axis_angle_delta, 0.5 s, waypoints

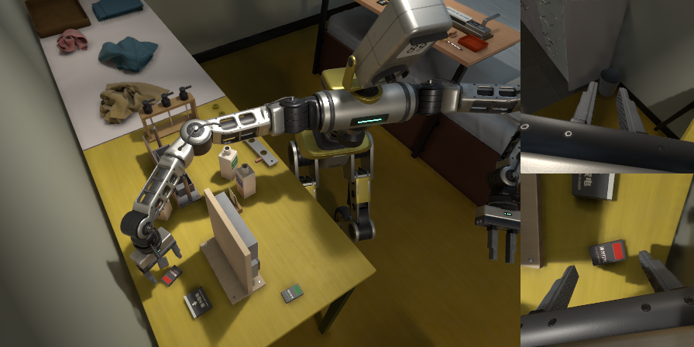R 356 -660 60, 13 12 -98, 67 -74 0, 86. L 548 204 199, 85 -37 -37, -40 -92 0, 28. Base. Camera 786 -457 995, -61 11 -79, 18 98 0

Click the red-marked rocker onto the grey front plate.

right position: 0.4 0.4 -4.0; rotation: -1.00 -0.02 0.00 0.5
left position: 0.0 0.0 0.0
base: 0.0 0.0 0.0
